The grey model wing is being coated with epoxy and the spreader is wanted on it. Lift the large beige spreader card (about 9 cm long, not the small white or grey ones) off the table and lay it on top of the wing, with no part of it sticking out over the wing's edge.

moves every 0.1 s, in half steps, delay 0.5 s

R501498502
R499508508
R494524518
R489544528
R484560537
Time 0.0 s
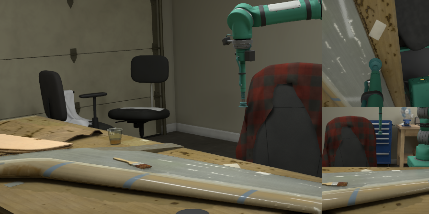C509 R570575718500600500576500565040e666498708

R482572544
R484576543
R486578539
R486580536
R488582529
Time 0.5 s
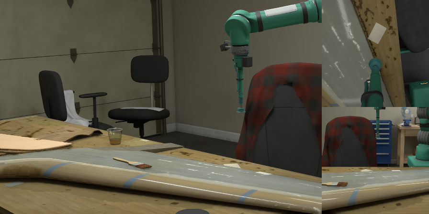C509 R568584723500600500576500565040e663499710

R490584525
R494578518
R498568513
R500552506
R500532503
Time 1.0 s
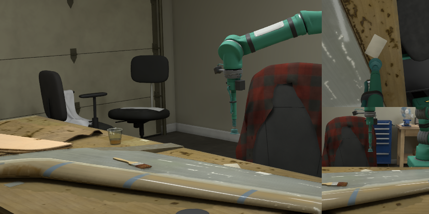C509 R563609734501600500576499565040e654505715

R501514502
R503504500
hold
hold
hold
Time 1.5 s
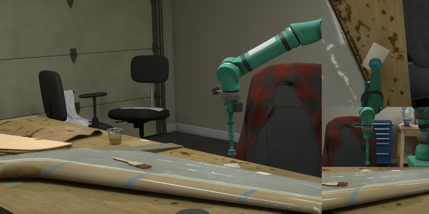C509 R562624736500600500576500565040e648509717

hold
hold
R501494502
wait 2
R503498500
hold
R503502500500500500460
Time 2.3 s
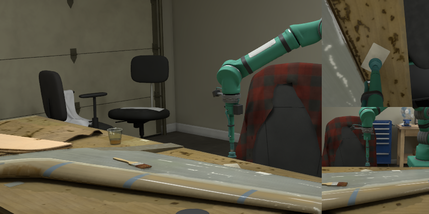C509 R562624736500600500576500565040e648509717

R500518500
R500534500
R500542500
R503540500498500501500
R503530500
R501516502
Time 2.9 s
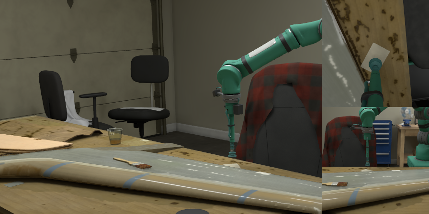C509 R562626736500600500576500565040e648510717

R501506502
hold
hold
R503480500
R500454497
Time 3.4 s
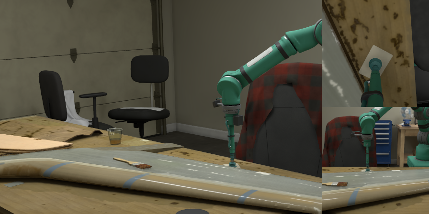C509 R562635736500600500576501565000e645512718

R488430486
R475426471498500501500
R458438451
R446460433496500501500
R438480424493500504500
R435486424492500506500
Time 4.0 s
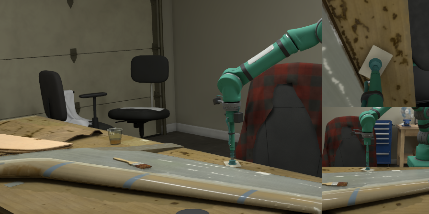C509 R562628735499600500576501565000e648510717

R435498424494500508500
R438506427494500508500
R448516439494500505500
R460522453495500504500
R477522470495500504500
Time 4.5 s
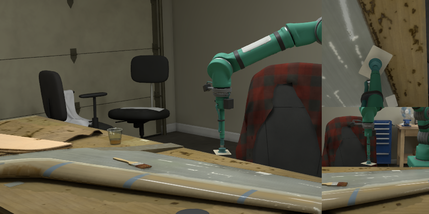C509 R546616717497600496576505565000e640513711

R488518486
R497510497
hold
hold
hold
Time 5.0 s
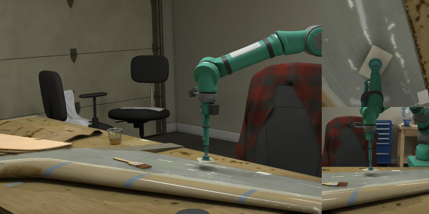C509 R534621703494600493576509565000e631521707

R500508500
R499516498
R499518498
R500510500
hold
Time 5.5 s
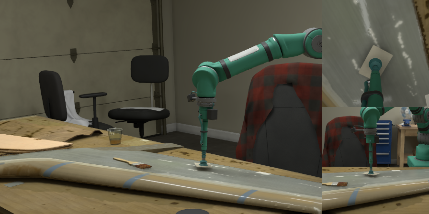C509 R533623702493599492576511565000e631521707

hold
R503506500500500500530
hold
hold
hold
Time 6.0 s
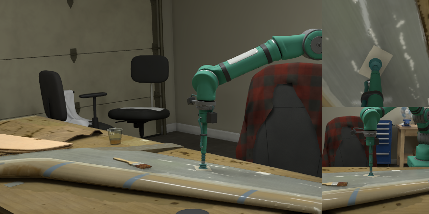C509 R532626701493599492576511564000e630522706

hold
R501496502
hold
hold
R501492502
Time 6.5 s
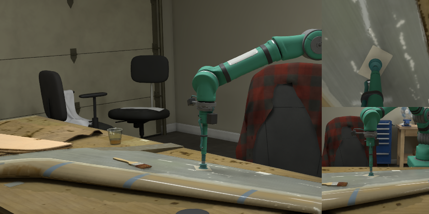C509 R532627701493599492576511564040e630522706

R503480503
R504458505
R505434503
R505414503
R505404503
R504410502
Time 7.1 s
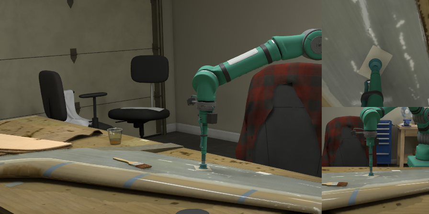C509 R532625702493599492576511565040e631522706

R501430502
R500456500
hold
hold
R503498500
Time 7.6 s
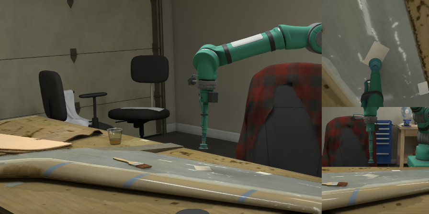C509 R533603702492599492576511564040e635516707

hold
hold
hold
hold
hold
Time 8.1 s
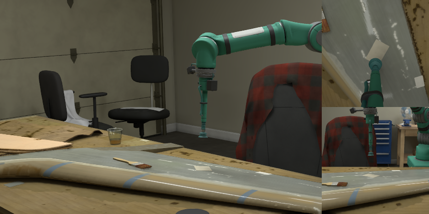C509 R533598702493599492576511564040e635516707

hold
hold
hold
hold
hold
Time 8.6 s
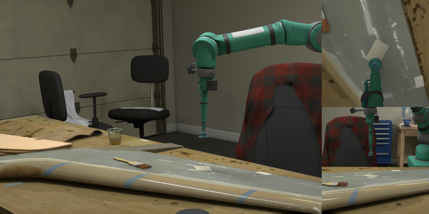C509 R533598702493599492576511564040e635516707

hold
hold
hold
hold
hold
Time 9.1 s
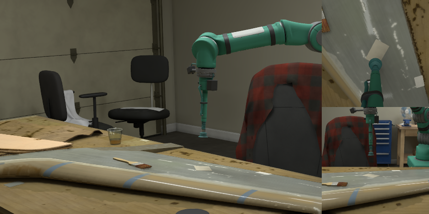C509 R533598702493599492576511564040e635516707

done
